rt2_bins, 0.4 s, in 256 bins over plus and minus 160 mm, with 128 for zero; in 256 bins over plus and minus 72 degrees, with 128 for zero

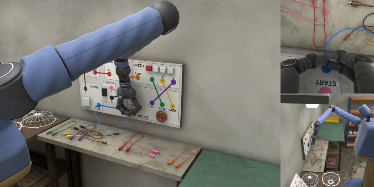R 835 -150 959, 22 0 -98, -8 100 -1, 0, tips 0 -11 159, 15 3 157, -15 14 162. Base. Camera -398 -933 1526, 83 48 -29, 50 -87 -1

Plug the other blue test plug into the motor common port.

0 126 128 129 128 128 128 215 128 111 135 128 143 132 128 144 133 128 128 128
